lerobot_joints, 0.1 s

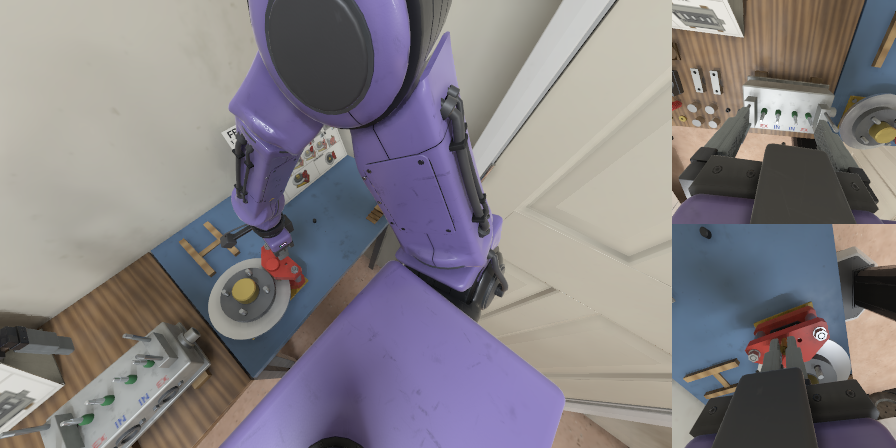R joints 156 -12 15 126 19 -32 114, 389 -141 130, 0 0 -100, -99 11 0, 11. L joints 164 -7 -10 115 28 -60 0, 448 287 244, 0 0 -100, 0 -100 0, 94. Torso joints 757. Base. Head -46 56. Camera 99 -50 661, 39 -40 -83, -72 -70 0
{"right_j1.pos": 156.5, "right_j2.pos": -12.1, "right_j3.pos": 14.9, "right_j4.pos": 126.3, "right_j5.pos": 18.8, "right_j6.pos": -32.3, "right_j7.pos": 114.1, "right_grip.pos": 12, "left_j1.pos": 163.8, "left_j2.pos": -6.9, "left_j3.pos": -10.3, "left_j4.pos": 114.7, "left_j5.pos": 28.1, "left_j6.pos": -59.7, "left_j7.pos": 0.1, "left_grip.pos": 100, "t1.pos": 757.0, "forward.pos": 0.0, "left.pos": 0.0, "turn_left.pos": 0.0, "pan.pos": -45.8, "tilt.pos": 56.2}

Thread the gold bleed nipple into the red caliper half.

{"right_j1.pos": 156.4, "right_j2.pos": -12.1, "right_j3.pos": 14.9, "right_j4.pos": 126.5, "right_j5.pos": 18.6, "right_j6.pos": -32.1, "right_j7.pos": 113.6, "right_grip.pos": 28, "left_j1.pos": 163.8, "left_j2.pos": -6.9, "left_j3.pos": -10.2, "left_j4.pos": 114.7, "left_j5.pos": 28.1, "left_j6.pos": -59.7, "left_j7.pos": 0.2, "left_grip.pos": 100, "t1.pos": 756.9, "forward.pos": 0.0, "left.pos": 0.0, "turn_left.pos": 0.0, "pan.pos": -45.7, "tilt.pos": 56.2}
